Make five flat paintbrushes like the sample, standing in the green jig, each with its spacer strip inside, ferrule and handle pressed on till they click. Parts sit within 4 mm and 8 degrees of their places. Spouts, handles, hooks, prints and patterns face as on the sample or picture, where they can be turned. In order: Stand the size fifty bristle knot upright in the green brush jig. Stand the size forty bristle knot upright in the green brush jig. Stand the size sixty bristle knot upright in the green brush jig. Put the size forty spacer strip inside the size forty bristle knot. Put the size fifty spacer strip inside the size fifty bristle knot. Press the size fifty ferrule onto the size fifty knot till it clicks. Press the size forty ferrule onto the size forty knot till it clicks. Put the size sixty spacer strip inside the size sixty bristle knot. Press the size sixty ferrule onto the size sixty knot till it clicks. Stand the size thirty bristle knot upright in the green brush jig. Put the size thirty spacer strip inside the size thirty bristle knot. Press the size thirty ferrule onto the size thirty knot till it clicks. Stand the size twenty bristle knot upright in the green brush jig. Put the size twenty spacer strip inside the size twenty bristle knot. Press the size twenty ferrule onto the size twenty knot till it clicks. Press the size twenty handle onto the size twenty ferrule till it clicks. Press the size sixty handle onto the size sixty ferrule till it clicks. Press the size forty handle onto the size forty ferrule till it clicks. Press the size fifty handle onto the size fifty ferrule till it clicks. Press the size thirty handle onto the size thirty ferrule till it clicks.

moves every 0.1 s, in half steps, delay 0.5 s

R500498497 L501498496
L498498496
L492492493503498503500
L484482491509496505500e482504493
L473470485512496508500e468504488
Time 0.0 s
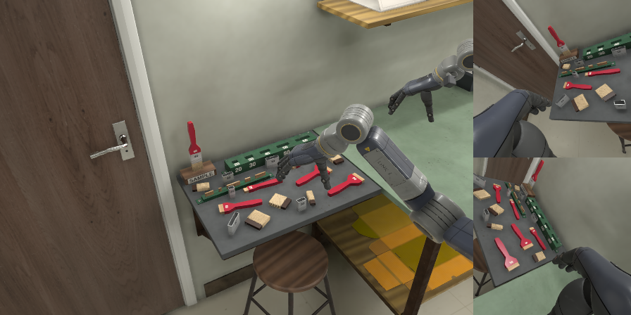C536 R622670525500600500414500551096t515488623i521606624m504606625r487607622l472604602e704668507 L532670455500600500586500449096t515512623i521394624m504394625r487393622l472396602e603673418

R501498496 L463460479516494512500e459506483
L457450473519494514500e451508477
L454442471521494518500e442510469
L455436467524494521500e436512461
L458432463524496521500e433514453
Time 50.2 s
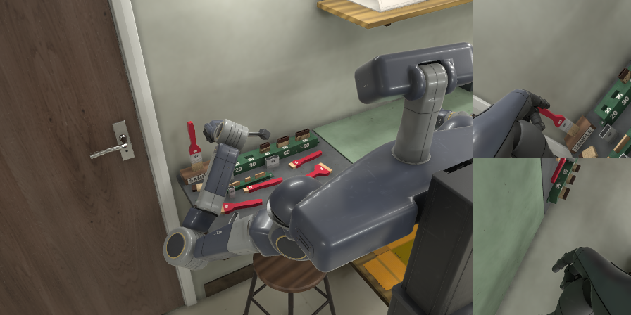C536 R653702570513535593401501514049t515503624i515590626m506544574r490541566l479539560e679690445 L473679510476592531515535407071t515512623i515395624m506456580r490460571l479462571e457686415

L454540508493492478500t500488500i500513500
L457560508491490474500t500487500i500512500
L464576506489490472500t500488500i500512500
L472584505488490471500t500489500i500512500e516528490
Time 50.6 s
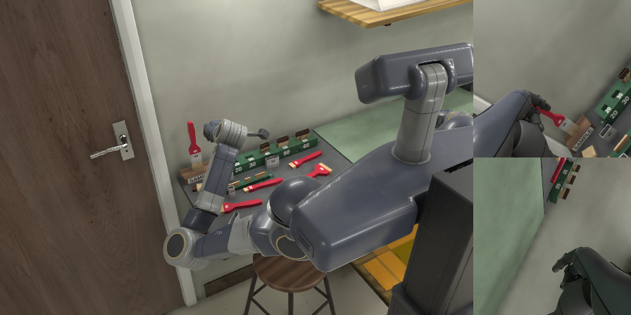C536 R653702570513535593401501514049t515503624i515590626m506544574r490541566l479539560e679690445 L472679511477593530516534407061t515507624i515404625m506456575r490460567l478461560e457686415

L478586505489488470500t500491500i500512500e515526492
L482588503491488471500t500491500i500505500e518528494
L486586501491490474500t500490500i500505500
L490576499491492479500t500498499i500505499
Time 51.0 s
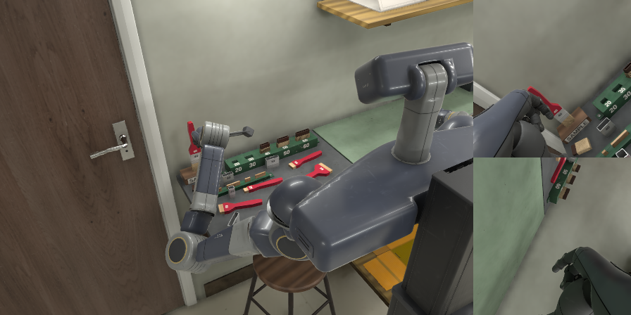C536 R653702570513535593401501514049t515503624i515590626m506544574r490541566l479539560e679690445 L464688512491597524526525407036t515490624i515422625m506456575r490460566l478461560e458690413

L493562499495494485500t501488497i502516496m500500497r500500498l501500498
L496542499497496492500t500498500i500501500m500500499r500500499l501500500
L498522499t500491498i501506498m500500499r500500499l500500499
Lt499502501i499492502m500500502r500500501l500500501
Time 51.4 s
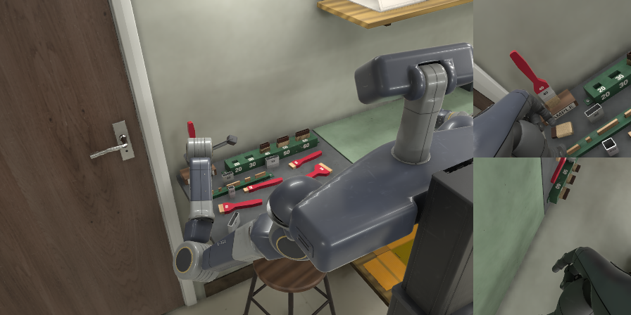C536 R653702570513535593401501514049t515503624i515590626m506544574r490541566l479539560e679691445 L460708514512598515538510408017t515478624i515435625m506456575r490460566l478461560e462696412

L500500497t499501501m500500501
hold
Lt500501501
L501500498
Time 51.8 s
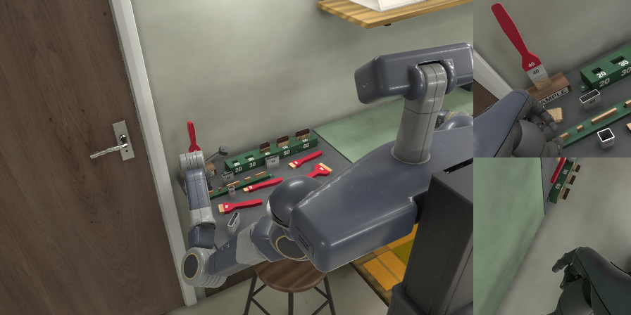C536 R653702570513535593401501514049t515503624i515590626m506544574r490541566l479539560e679690445 L459722514523597511543500410002t516468623i516445623m506456573r490460565l479461559e466700411

L501504498
L500510497501500498500
L497516497
L498520499t500495500i500504500
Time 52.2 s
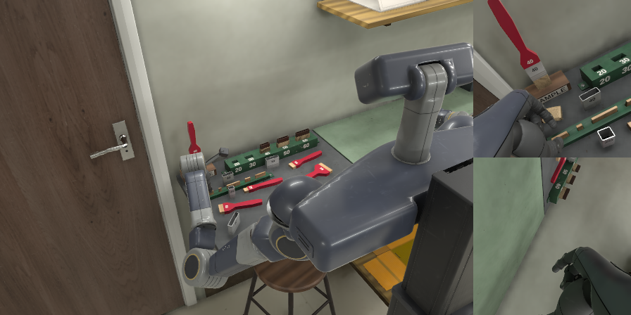C536 R653702570513535593401501514049t515503624i515590626m506544574r490541566l479539560e679690445 L458723514523597511543500410007t515469624i516438625m506456574r490460566l479461560e466701411

L500516497t500494500i500505500
L500510497t500494500i500505500
Lt500494500i501505500
Lt500495500i501505500
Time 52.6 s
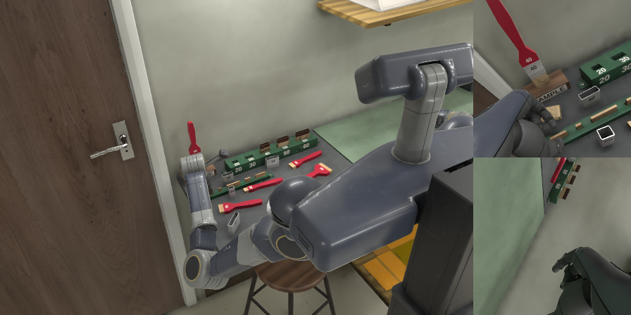C536 R653702570513535593401501514049t515503624i515590626m506544574r490541566l479539560e679690445 L459725514524597511543500410007t515469625i516438625m506456574r490460566l479461560e467702411

Lt500494500i501505500
Lt500496499i500503499
Lt501493497i501507497m500500499r500500499l500500499
Lt501489495i502511495m500500497r500500497l500500497
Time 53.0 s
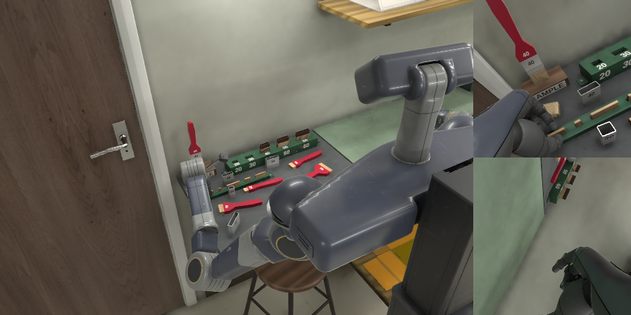C536 R653702570513535593401501514049t515503624i515590626m506544574r490541566l479539560e679690445 L458728514524596511543500410000t515463625i516442626m506456574r490460566l479461560e468703410

Lt501488495i502512495l501500497
Lm500500497r500500497
L501500498m500500497r500500497l501499498
Li502511496m500500497r500500497l500500498
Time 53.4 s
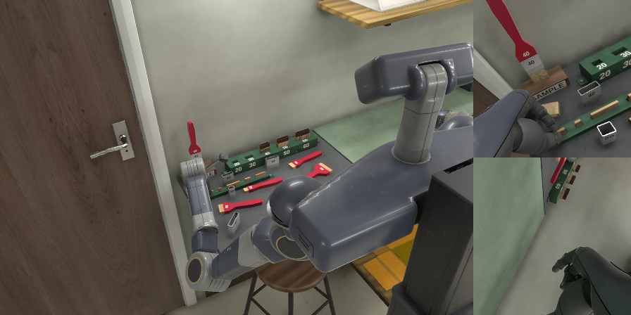C536 R653702570513535593401501514049t515503624i515590626m506544574r490541566l479539560e679690445 L458728514524597511543500410000t515460625i516445626m506456574r490460566l479461560e468703410

hold
Lm500500497r500500497l500500498
hold
hold
L501488498t501491497i501510497m500500497r500499498l500499498
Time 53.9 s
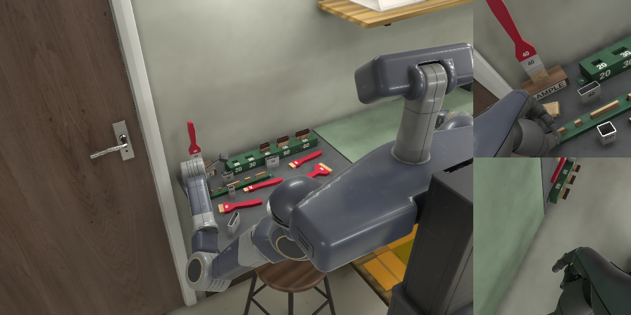C536 R653702570513535593401501514049t515503624i515590626m506544574r490541566l479539560e679690445 L458728514524597511543500410000t515459624i516445625m506456570r490460562l479460556e468703410

L504476501t501492497i501508497
L514456512t501493498e484476518
L529442525i501507497m500499499r499498499l500499499e481468531
L544440541500498500500t501493498r499498500l500499500e488466551
L558444555i501506498e496464563
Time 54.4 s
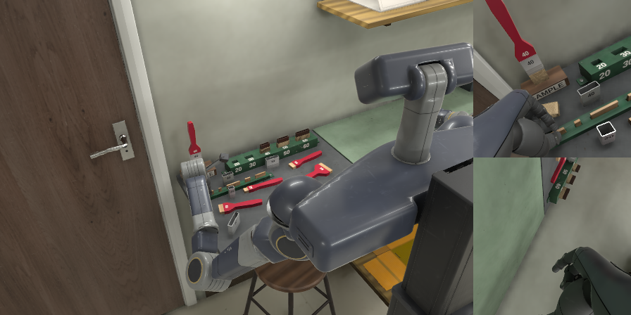C536 R653702570513535593401501514049t515503624i515590626m506544574r490541566l479539560e679690445 L459728514524597511543500410000t515459624i516445625m506456566r491460559l479460553e468703410

L566452565502498501500m500501501l500500501e505462571
L570462568t501494498r500500501e514464573
L572470570502498501500i501506498m500501502l501501501e522466572
L572476570e531466571
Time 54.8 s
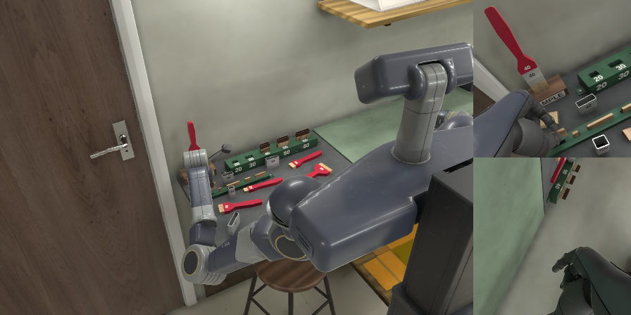C536 R653702570513535593401501514049t515503624i515590626m506544574r490541566l479539560e679691445 L463718518523597511543500410000t515460624i516445625m506455564r490458557l478459551e465697417

L575482570503498500500e538468569
L576488571e543466569
L575496572
L572500570502498501500
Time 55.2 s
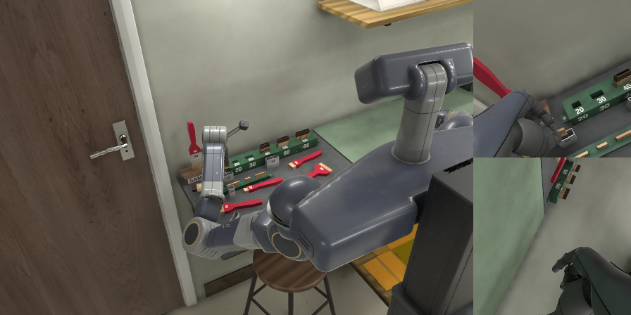C536 R653702570513535593401501514049t515503624i515590626m506544574r490541566l479539560e679690445 L476709531523597512544501410000t515460624i516445625m506456564r490458557l478458552e466691429

L564506560
L552514550503498500500
L531516529
L512514510
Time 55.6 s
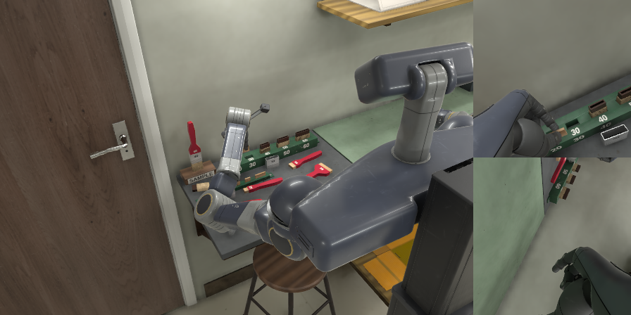C536 R653702570513535593401501514049t515503624i515590626m506544574r490541566l479539560e679690445 L493705548523597513545501411000t515460624i516445625m506456566r490458558l479459553e474683445

hold
L498502496502500501500
hold
hold
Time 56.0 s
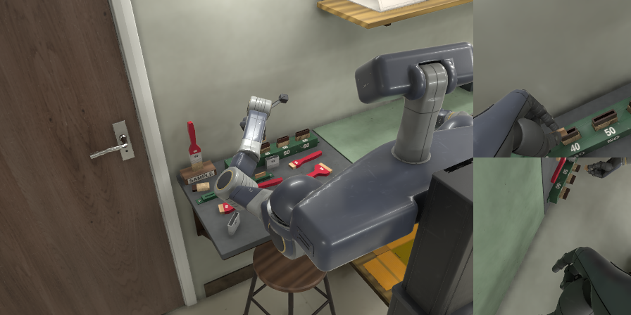C536 R653702571513535593401501514049t515503624i515590626m506544574r490541566l479539560e679690445 L508707562522597513546502411000t515460624i516445625m506456566r490458558l479459553e487677457

L497500497503494500500
L497500497504488498500
L497502497
L498506496
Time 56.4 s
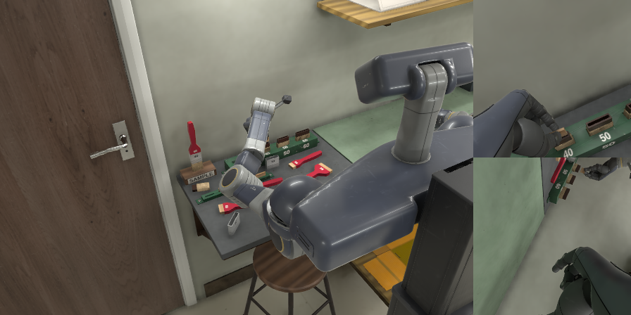C536 R653702570513535593401501514049t515503624i515590626m506544574r490541566l479539560e679690445 L509709564522597514547503412000t515460624i516445625m506456566r490458558l479459553e489677458

L500512497
L500514497
L500510497
hold
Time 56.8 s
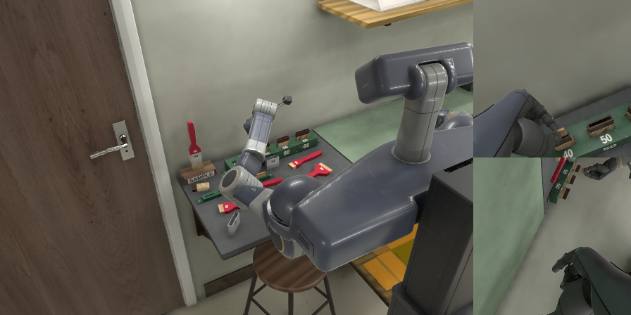C536 R653702570513535593401501514049t515503624i515590626m506544574r490541566l479539560e679690445 L509709564521596517551504414000t515460624i516445625m506456566r490458558l479459553e489678458

L498500496500498500500
hold
hold
L500504497t502492498i502509497m500500501r500500501l500500501
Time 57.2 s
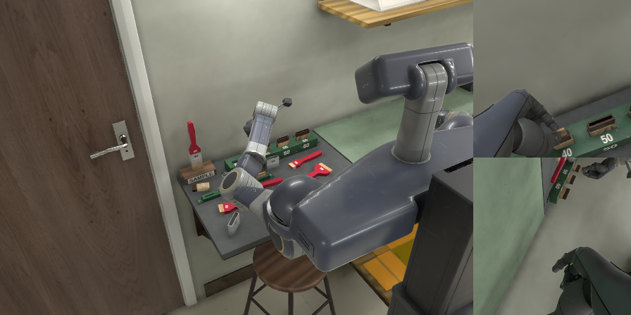C536 R653702570513535593401501514049t515503624i515590626m506544574r490541566l479539560e679690445 L509712564521596517551504414000t515460624i516445625m506456566r490458558l479459553e490679457

L500508497t503481493i504519492
L500514497t504470486i506530484
L500522497t505467482i507533481m500499498r500500499l500500499e500502500
L500526497t505468483r500499498l500499498
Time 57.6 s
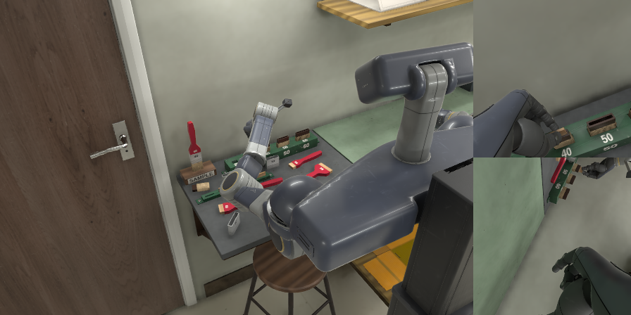C536 R653702570513535593401501514049t515503624i515590626m506544574r490541566l479539560e679690445 L509712564521596518552504415000t515460624i516445625m506456566r490458558l479459553e490679457

L497524497m500500497
L498526496m500500498r500499498
L497530497l500500499
hold
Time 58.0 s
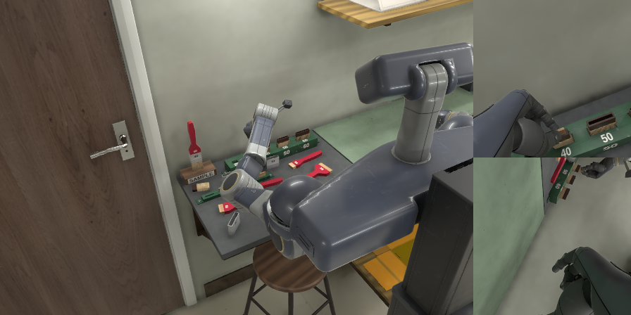C536 R653702570513535593401501514049t515503624i515590626m506544574r490541566l479539560e679690445 L509714564521596518552504415000t515458624i516446625m506456567r490458559l478459554e490680457

L498530496
hold
hold
L498522496
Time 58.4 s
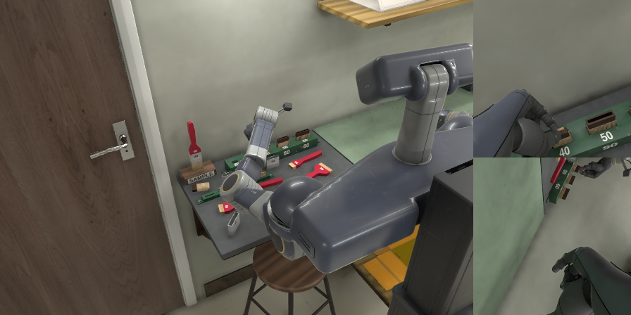C536 R653702570513535593401501514049t515503624i515590626m506544574r490541566l479539560e679690445 L509715564521596519552506415000t515458624i517446625m506455564r490457557l478458552e489680457

L498516496t503475488i505525487
L498508496t501491497i501509497
L498502496t500501500i500499500
L498502496t500502500i500498500
L498502496t500503500i500497500
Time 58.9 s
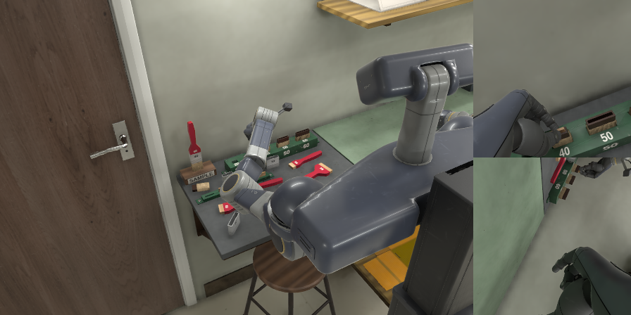C536 R653702570513535593401501514049t515503624i515590626m506544574r490541566l479539560e679691445 L509715564521596519552506415000t515458624i517446625m506455563r490457556l478458551e490680457

Lt500504500i500497500
Lt500507500i499495500m500502503r500502503l501502504
Lt500507500i499495500m500502505r500501503l500501503
Lt500504500m500501507r500502506l501502505
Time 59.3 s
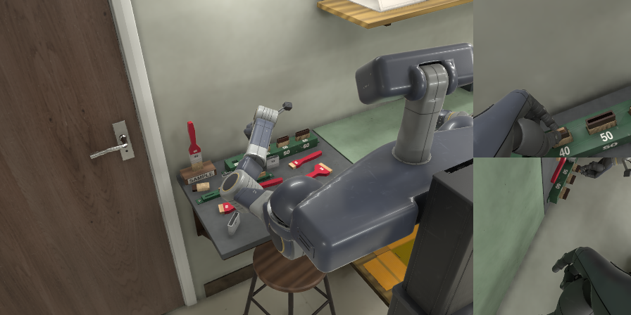C536 R653702571513535593401501514049t515503624i515590626m506544574r490541566l479539560e679691445 L509715564521596518552505415000t515459624i516444626m506455563r490457556l478458551e490680457

L500494497t500503500r500500504l500500503
L500486497r500500504l500500503
L498478496m500500502r500500502l500500502
L496468483501502498500m500500502r500500502
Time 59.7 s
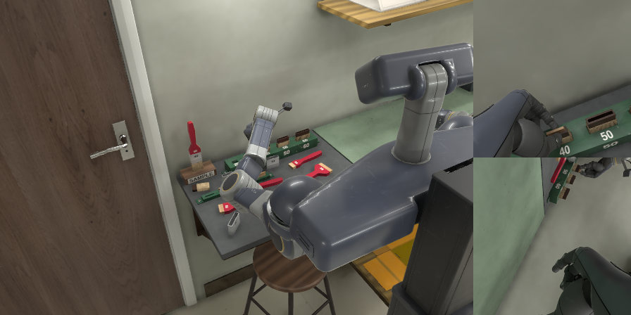C536 R653702570513535593401501514049t515503624i515590626m506544574r490541566l479539560e679690445 L509716564521596517552504415000t515464624i516441625m506456564r490458557l478459552e489680457

L492462464502504494500m500500502r500500502l501500501
L485476437503506487500m500500502l501500501
L479496414506508481500r500501501e444554428
L477522407507508480500r500501501l500501501e451570410
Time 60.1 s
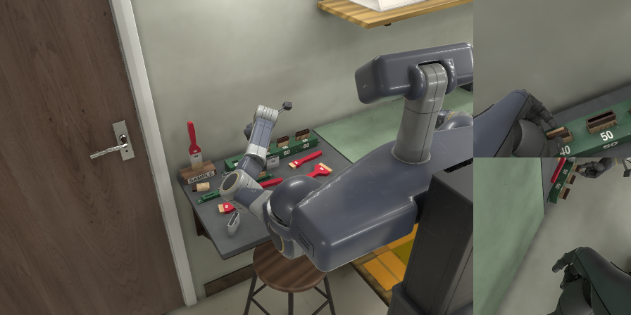C536 R653702570513535593401501514049t515503624i515590626m506544574r490541566l479539560e679690445 L509714564521596517552504415006t515468624i515437625m507457570r490459563l478460557e489680457

L480544409507508480500m500499501e470576406
L485558429506508481500
L491560452503508484500
L497548473502504491500
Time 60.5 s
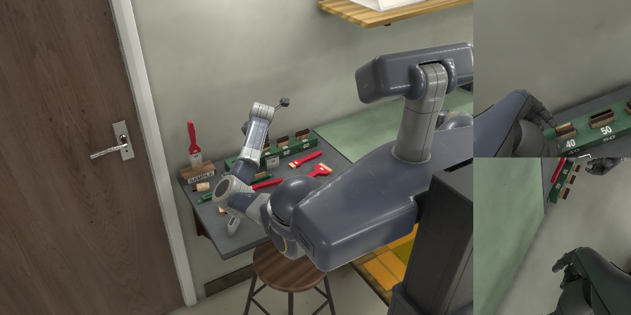C536 R653702571513535593401501514049t515503624i515590626m506544574r490541566l479539560e679690445 L507708557526595519550503413006t515469624i515437625m507457573r490459565l479460558e483683452

L498528487
L498514496
L498504499
L500500497498502499500
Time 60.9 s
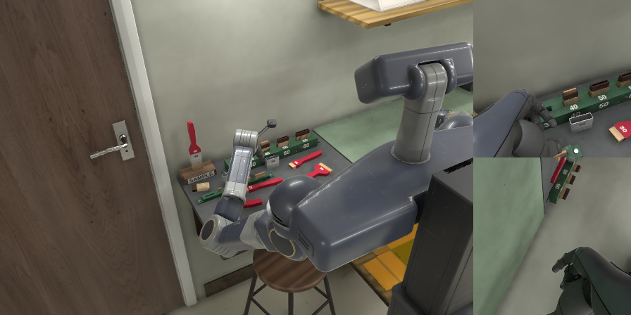C536 R653702570513535593401501514049t515503624i515590626m506544574r490541566l479539560e679690445 L504716538541589522545501411007t515469624i515437625m507457574r490460566l479461559e476699432

hold
hold
L498502499
L497508497
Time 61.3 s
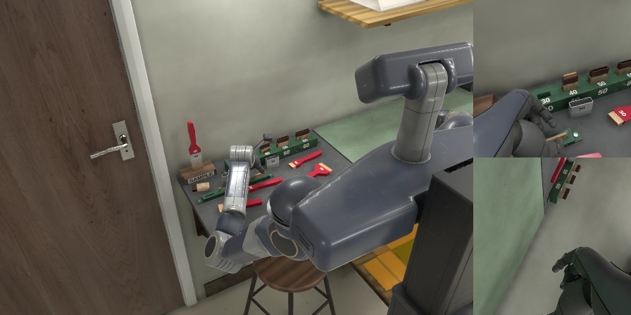C536 R653702570513535593401501514049t515503624i515590626m506544574r490541566l479539560e679690445 L503723535545587522544501410007t515469624i515437625m507456574r490460566l479461559e477704426

L497516497
L497520497502498501500t500497500i500504500
L500516497t500496500i500505500
L500508497i500505500
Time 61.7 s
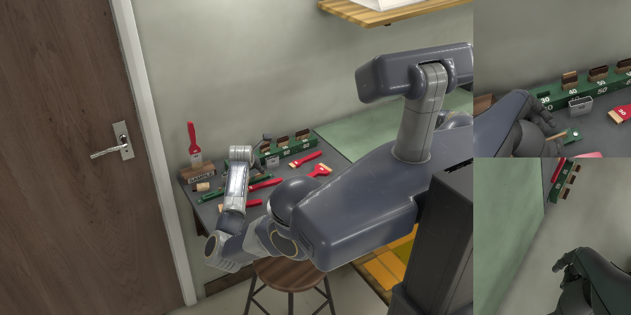C536 R653702570513535593401501514049t515503624i515590626m506544574r490541566l479539560e679690445 L503724535545587521543500410007t515469624i515437625m507456574r490460566l479461559e477704426

Lt500497500i501505500
L497502497t500497500i501505500
Lt500497500i501505500
L500498497t500497501i501505500
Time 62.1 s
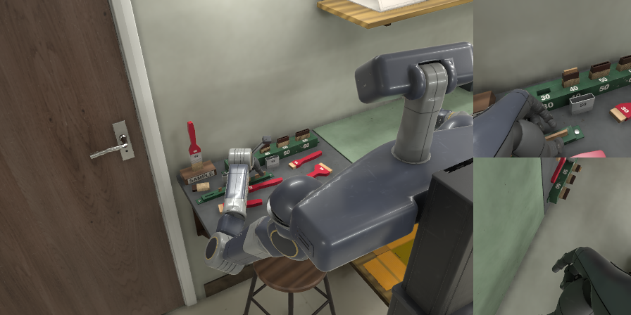C536 R653702570513535593401501514049t515503624i515590626m506544574r490541566l479539560e679690445 L503727535545587522543500410006t515468624i515438625m507456574r490460566l479461559e478705425

Li500502500
Lt500497498i500505498
Lt501492496i501509496m500500497r500500497l501499498
L498490499t501491496
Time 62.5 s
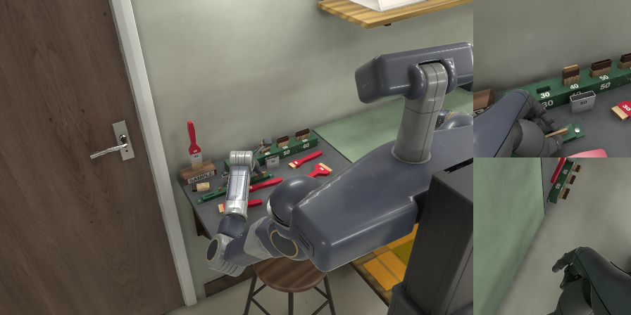C536 R653702570513535593401501514049t515503624i515590626m506544574r490541566l479539560e679690445 L503728535544587522544501410000t515464624i516444626m507456574r490460566l479461559e478706425

L502476501t501492497m500500497r500500497l501499497
L509454511t501493498i501506498m500500497r500500497
L516436524t501494498m500500497r500500497l500500498e488464542
L526432543m500500497r500500497l500500498e492450559
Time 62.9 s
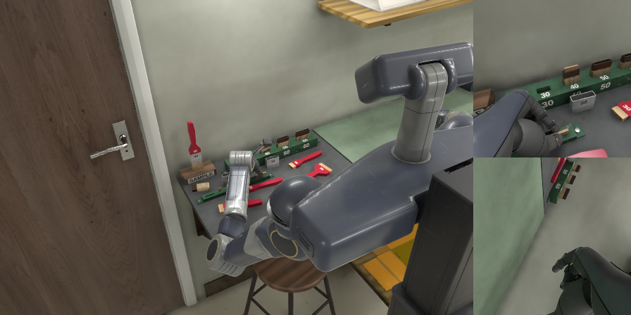C536 R653702570513535593401501514049t515503624i515590626m506544574r490541566l479539560e679690445 L503728535544587522544500410000t515463625i516447626m507456574r490460566l479461559e478706425

L537436558t501495499i501506498m500500497r500500497l500500498
L545446570m500500497r500499498l500499498
L548458579
L553472583501500498500i501505498r499498499
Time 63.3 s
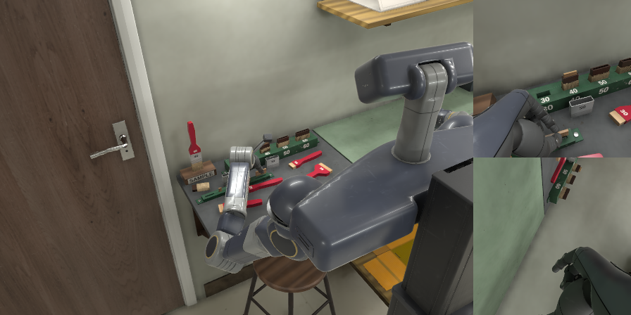C536 R653702570513535593401501514049t515503624i515590626m506544574r490541566l479539560e679690445 L504723536545587522544500410000t515462624i517448625m507456570r490460562l479460556e478704427

L553486583
L545502573
L537512558
L521516534
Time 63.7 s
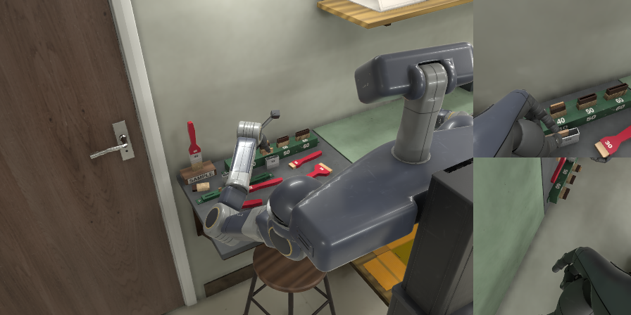C536 R653702570513535593401501514049t515503624i515590626m506544574r490541566l479539560e679690445 L511709549545587522544500410000t515463624i517448625m507456566r491460559l479460554e479692442

L507516514
L499510502
hold
hold
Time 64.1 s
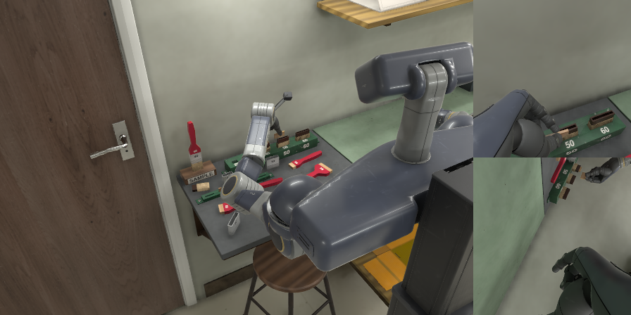C536 R653702571513535593401501514049t515503624i515590626m506544574r490541566l479539560e679690445 L523706568545587521543500410000t515462624i517447625m507456566r490458558l479459553e492680458

hold
L498500499493498499500
L496500499484494497500
L497500500484492497500
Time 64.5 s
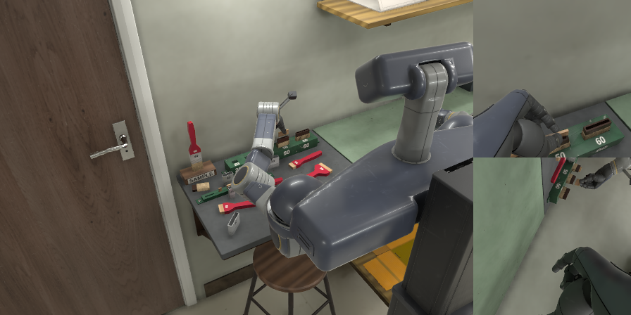C536 R653702570513535593401501514049t515503624i515590626m506544574r490541566l479539560e679690445 L526709573545587522543500410000t515462624i517447625m507456566r490458558l479459553e497678461

L498502499484492497500
L498502496
L498504496497498500500
L497512497
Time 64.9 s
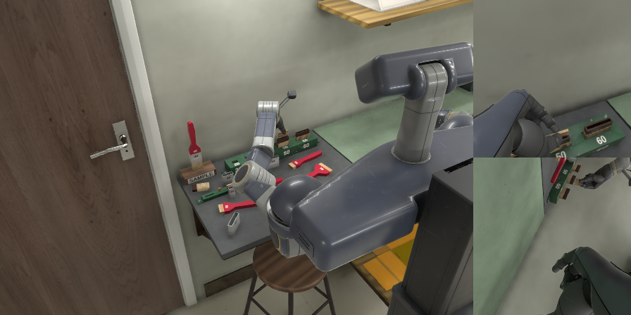C536 R653702570513535593401501514049t515503624i515590626m506544574r490541566l479539560e679690445 L526710573545587519545496411000t515462624i517447625m507456566r490458558l479459553e498677462

L500514497
L498510496
L498504496
hold
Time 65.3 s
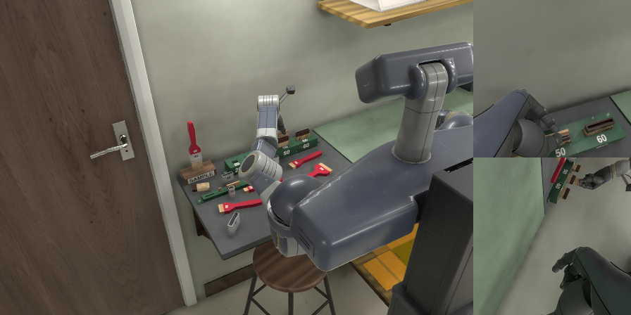C536 R653702571513535593401501514049t515503624i515590626m506544574r490541566l479539560e679690445 L526710573546588513548487413000t515462624i517447625m507456566r490458558l479459553e503671465

hold
L498504496t501487495i502512495m500500501r500500501l500500501
L498510496t502476489i504523489
L498518496t504467483i506531482m500500499r500500499l500500499
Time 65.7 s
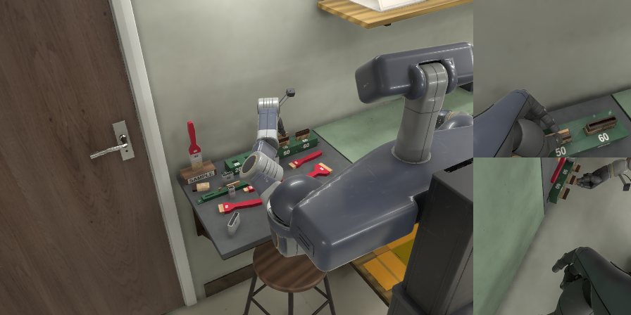C536 R653702570513535593401501514049t515503624i515590626m506544574r490541566l479539560e679690445 L526713573546588513549487414000t515462624i517447625m507456566r490458558l479459553e503671465

L500522497m500499498
L500526497i506531482m500499498r500499498l500499498
L500530494m500499498r500499498
L498534493
